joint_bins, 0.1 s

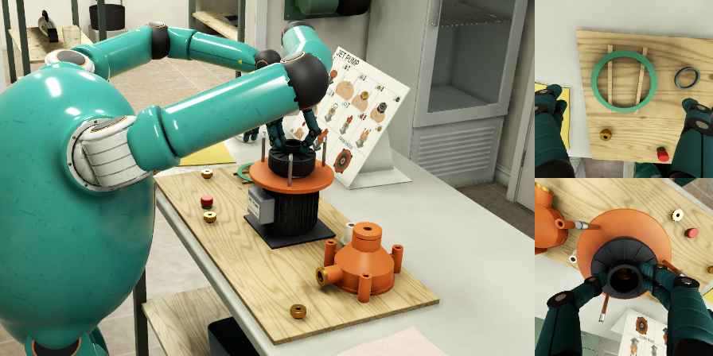R joints 117 45 -84 91 112 -88 -51, 459 -45 217, -1 -1 -100, -49 87 0, 39, tips 0 -28 145, 12 27 146, -12 29 146. L joints 90 61 -76 89 -87 86 -42, 522 238 84, 0 2 -100, 1 -100 -2, 126, tips 0 88 137, 12 -88 139, -12 -86 140. Torso joints 473. Base. Camera -228 -1359 813, 39 82 -42, 91 -42 4

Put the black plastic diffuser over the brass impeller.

127 128 128 129 127 129 129 49 128 128 128 128 128 128 128 128 128 128 128 128 128 128 128 128 255 128 127 128 128 129 129 128 129 129 128 128 128 128
